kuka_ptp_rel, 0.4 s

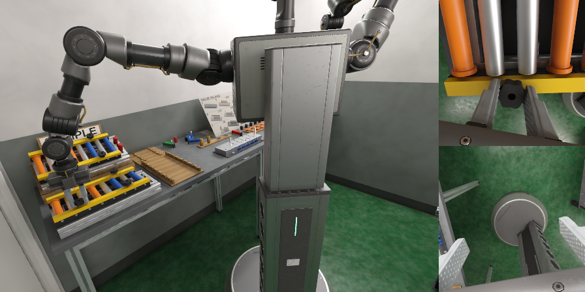R joints 170 33 -147 144 -44 37 -138, 318 -284 423, 0 0 -100, -62 -78 0, 110. L joints 52 120 -143 85 -4 23 -88, -131 739 97, 0 0 -100, 46 -89 0, 29. Torso joints 807. Base. Camera -768 235 525, 93 1 -38, -2 -100 -7

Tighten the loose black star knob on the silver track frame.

R: PTP_REL {A1 -0.16, A2 0.02, A3 -0.01, A4 0.20, A5 0.07, A6 -0.33, A7 0.14}
L: PTP_REL {A1 -4.97, A2 -3.95, A3 -3.54, A4 -0.60, A5 9.47, A6 0.29, A7 -42.45}
L: GRIP(0.0)
SET_torso({t1 1.5})
